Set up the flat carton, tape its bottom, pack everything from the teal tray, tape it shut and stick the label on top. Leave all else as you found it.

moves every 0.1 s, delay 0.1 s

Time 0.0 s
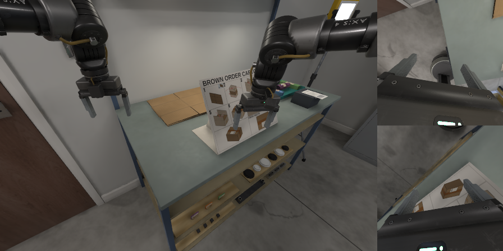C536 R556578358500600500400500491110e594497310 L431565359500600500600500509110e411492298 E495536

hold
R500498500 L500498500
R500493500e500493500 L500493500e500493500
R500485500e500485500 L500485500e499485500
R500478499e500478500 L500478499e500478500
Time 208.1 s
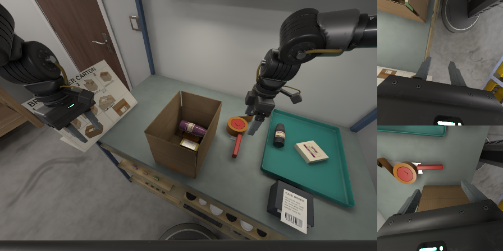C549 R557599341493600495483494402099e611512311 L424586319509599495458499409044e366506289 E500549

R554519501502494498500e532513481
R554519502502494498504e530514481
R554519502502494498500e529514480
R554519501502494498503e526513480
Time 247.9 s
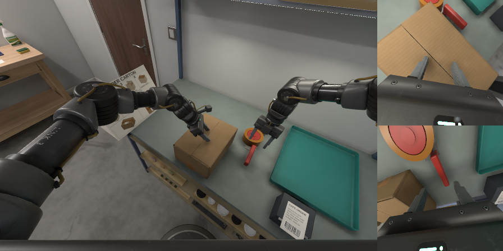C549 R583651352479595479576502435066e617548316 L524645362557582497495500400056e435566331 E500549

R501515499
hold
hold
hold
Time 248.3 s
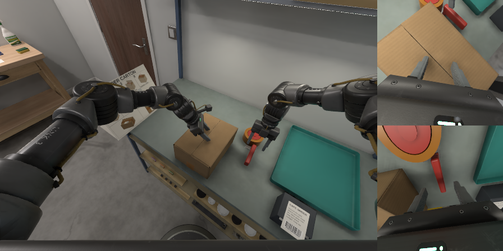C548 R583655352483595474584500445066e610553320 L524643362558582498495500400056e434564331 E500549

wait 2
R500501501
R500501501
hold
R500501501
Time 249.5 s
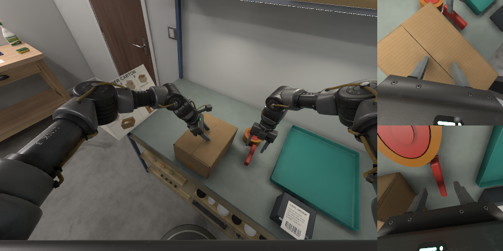C548 R583662352482595474583500444066e608558321 L524643362558582498495500400056e434564331 E500549

R500530501e490525501
R500522500e493521500
R501512501
R500504501
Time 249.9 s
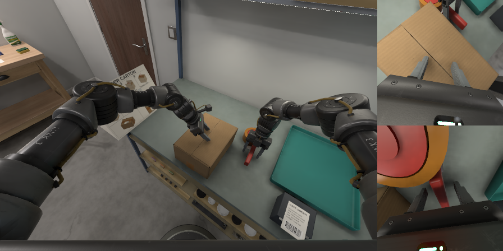C548 R583675352482595474583500444066e604569321 L524643362558582498495500400056e434564331 E500549

hold
R500500500500500500460
R501500501500500500460
R501501501500500500460
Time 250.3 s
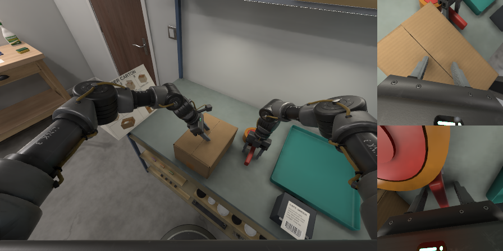C548 R583676352482595474583500444066e604570321 L524642362558582498495500400056e434564331 E500549

R500501501500500500460
R500501500500500500462
hold
hold
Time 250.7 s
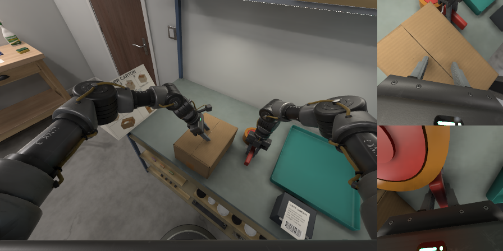C548 R583676352482595475583500444026e604570321 L524642362558582498495500400056e434564331 E500549

hold
hold
hold
R500499501
R500494501
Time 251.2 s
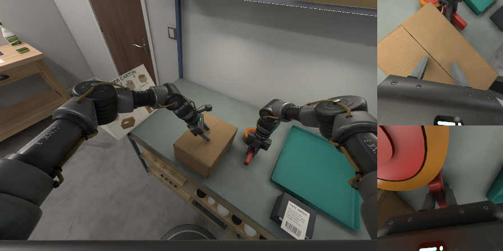C548 R583676352482595475583500444022e604570321 L524642362558582498495500400056e434564331 E500549

R500487501
R501470502
R501458502
R501467502
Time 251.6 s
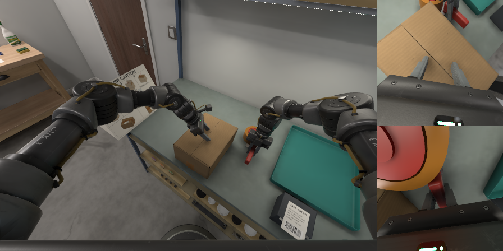C549 R583670351482595474583500444022e606566321 L524642361558582497495500400056e434564331 E500549

R500487501
hold
R500500502
R501499501501500499500
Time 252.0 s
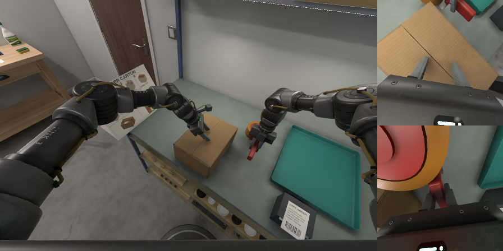C549 R583662352482595474583500444022e609560320 L524642362558582497495500400056e434564331 E500549

R496491506503505504500
R489477514506512514500
R484464520507518521500
R483459522506521524500
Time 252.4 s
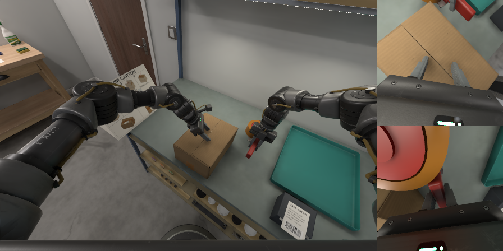C549 R581658354472594478578508438022e614559318 L524642361558582497495500400056e434564331 E500549

R483459523504521526500
R483458523502521527500
R483458523501521526500
R484458522500520526500
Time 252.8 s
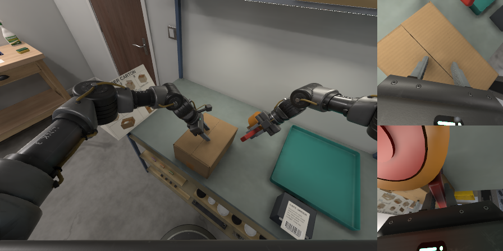C549 R573642363437578495549535420022e627560308 L524642362557582497495500400056e434564331 E500549

R485458522499520527500
R485457523499519527500
R484458526498518528500
R483460528498517528500
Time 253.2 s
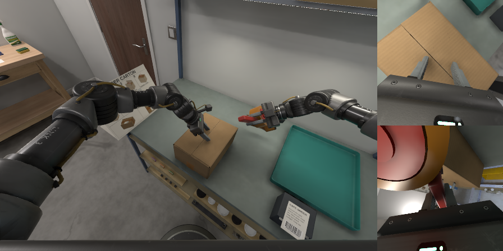C548 R567625371415550515510543410022e634568298 L524642362557582497495500400056e434564331 E500549

R482464531497517529500
R480469535497517529500
R478477538497516530500
R477485541498515530500
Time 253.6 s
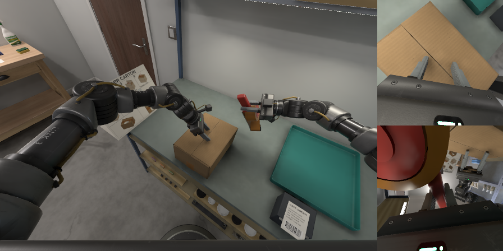C548 R559610383407515534473535410022e632582294 L524642362557582497495500400056e434564331 E500549

R476491542498514530500
R476494544499514530500
R481497535499511524500
R490499518499507513500
